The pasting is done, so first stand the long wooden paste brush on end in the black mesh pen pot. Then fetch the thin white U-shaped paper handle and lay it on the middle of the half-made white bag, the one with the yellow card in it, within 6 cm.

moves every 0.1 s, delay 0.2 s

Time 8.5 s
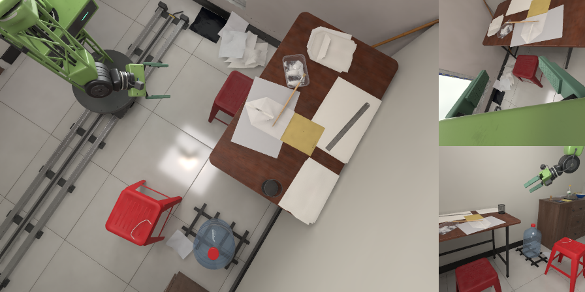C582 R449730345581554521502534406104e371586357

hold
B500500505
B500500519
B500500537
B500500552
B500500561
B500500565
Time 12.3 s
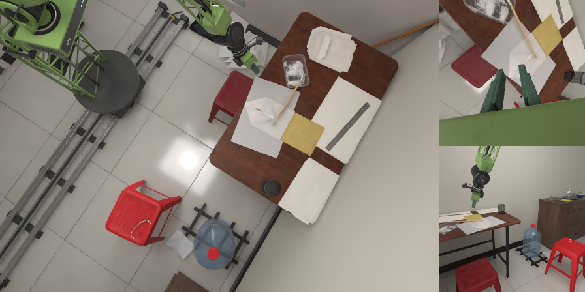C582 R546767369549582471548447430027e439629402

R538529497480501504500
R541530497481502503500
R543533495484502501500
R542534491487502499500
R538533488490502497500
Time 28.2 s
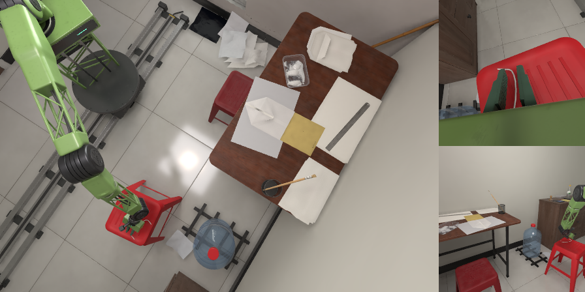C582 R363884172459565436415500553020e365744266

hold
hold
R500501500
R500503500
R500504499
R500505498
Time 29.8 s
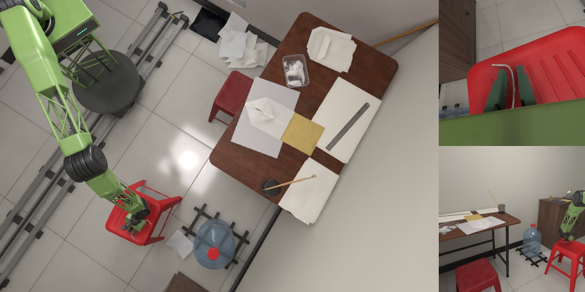C582 R363890171459564435415500553020e365750267

hold
hold
R501501500
R500502500500500500480
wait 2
R500501500
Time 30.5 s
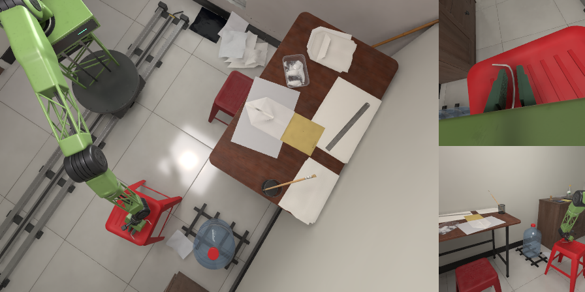C582 R363890171459564435415500553012e365750267

hold
hold
R500497500
R500493500
R501484500
R502475501
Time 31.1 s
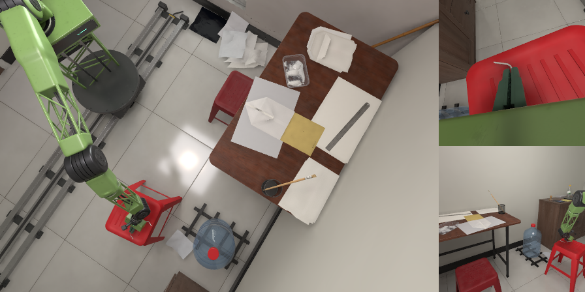C582 R363890172459564435415500553003e365749266

R504463502
R506456503
R510452505
R514451507
R518452508
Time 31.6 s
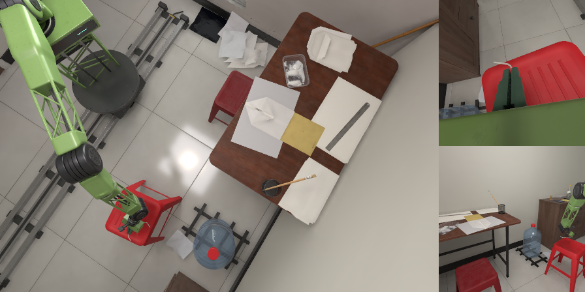C582 R365872173460564435415500553003e368728266

R521453509
R522454510
R523454510
R523454510
R522455510
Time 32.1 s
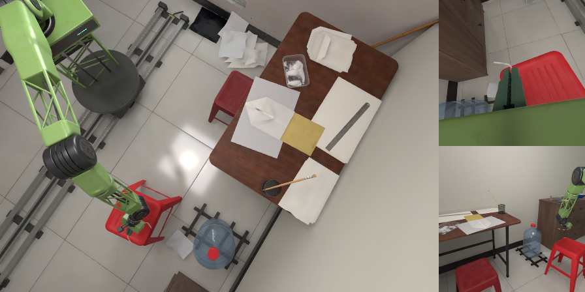C582 R376846177460564435415500553003e375704271

R523454510
R523455510
R522454510
R522454511
R523454510
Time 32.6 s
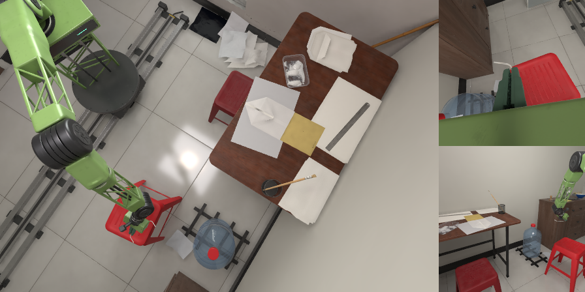C582 R388822183459564435415500553003e381683280

R522456510
R521459509
R518463508
R513474505
R508485504
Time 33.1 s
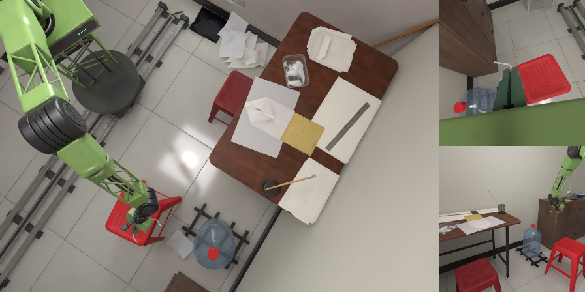C582 R400798188459564435415500553003e386665289

R503494501
hold
hold
R500500500
B500500501
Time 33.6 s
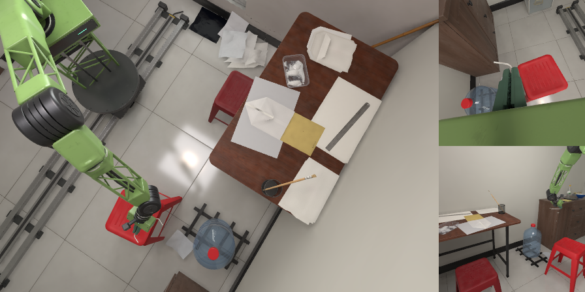C582 R403792190459564435415500553002e386662291

B499503509
B497509523
B494517540
B492522554
B492526563
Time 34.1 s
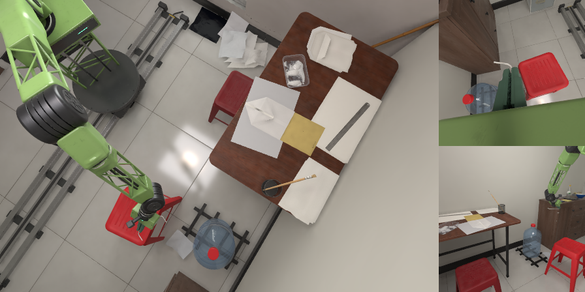C582 R420792201464565433412500548002e397662301

B494528568
B495529569
B496527566
B498523558
B499518546
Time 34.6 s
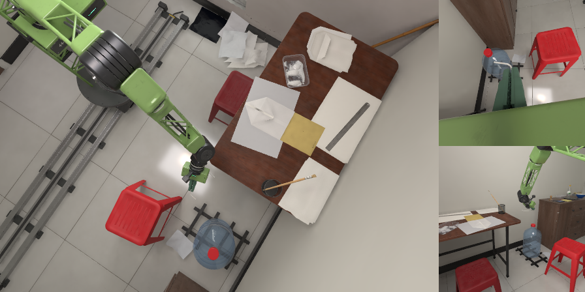C582 R477792248479564426404500527002e435662345

B500512531
B501505515
hold
hold
hold
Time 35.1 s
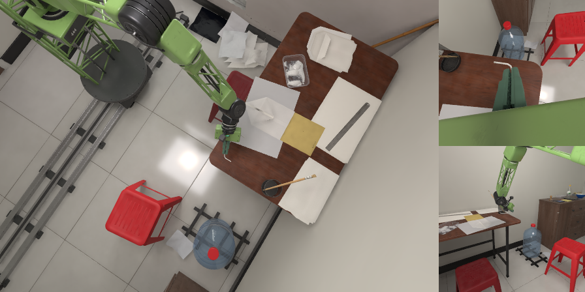C582 R505792278488564424401500515002e448662364

hold
hold
hold
R505501504
R512501510500499500500
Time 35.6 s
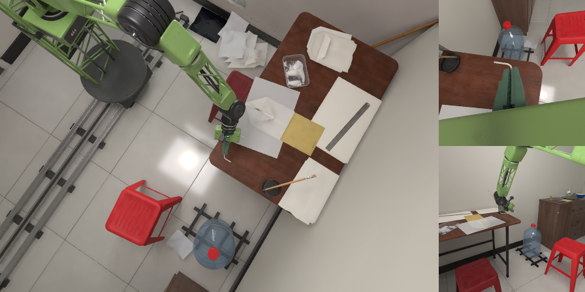C582 R504792278489564424401500515003e448662364

R524502519500494500500
R533502524500489500500
R538503526500485500500
R538503523500482500500
R538503522500481500500
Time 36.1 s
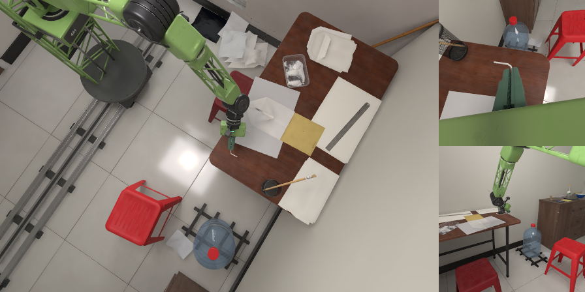C582 R515793286497564424400500504002e453664371

R537502522500481499500
R538503523500480499500
R538502524500480500500
R538503524500480500500
R538503524501480499500
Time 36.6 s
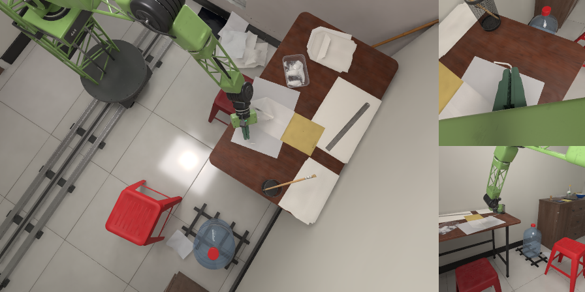C582 R535795299523564427405500469002e456664377

R539504525501480499500
R539508527500481500500
R536517527500484500500
R531524524500488499500
R521526516500493499500
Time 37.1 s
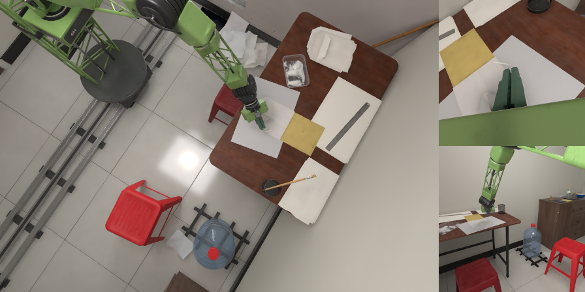C582 R556798313547565440421499438002e460669381

R511525509
R505519504
R502514502
R500508501
R500505500
